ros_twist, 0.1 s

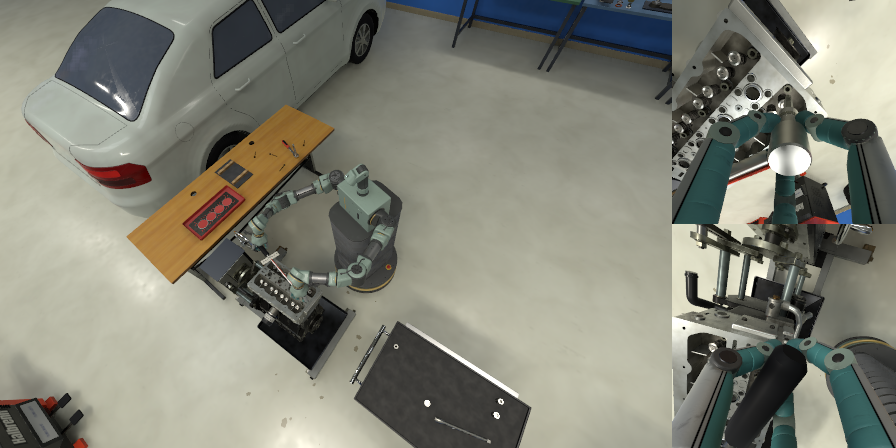R 658 -217 1012, 26 -3 -97, -97 -4 -25, 5, tips 0 -10 147, 9 5 147, -9 6 148. L 641 193 1034, 17 5 -98, -4 100 4, 15, tips 0 21 146, 12 -5 145, -12 -5 145. Base. Camera 647 704 2515, -25 -43 -87, -78 62 -9

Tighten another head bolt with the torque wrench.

right_twist: {linear: {x: 0.008, y: -0.004, z: -0.033}, angular: {x: -0.02, y: 0.08, z: -0.01}}
right_gripper: {position: 0.000}
right_thumb: {thumb_x: 0.000, thumb_y: 0.000, thumb_z: 0.000}
right_index: {index_x: 0.000, index_y: 0.000, index_z: 0.000}
right_middle: {middle_x: 0.000, middle_y: 0.000, middle_z: 0.000}
left_twist: {linear: {x: 0.019, y: -0.002, z: -0.031}, angular: {x: -0.01, y: 0.06, z: -0.02}}
left_gripper: {position: 0.026}
left_thumb: {thumb_x: 0.000, thumb_y: 0.000, thumb_z: 0.000}
left_index: {index_x: 0.000, index_y: 0.000, index_z: 0.000}
left_middle: {middle_x: 0.000, middle_y: 0.000, middle_z: 0.000}
cmd_vel: {linear: {x: 0.000, y: 0.000}, angular: {z: 0.00}}
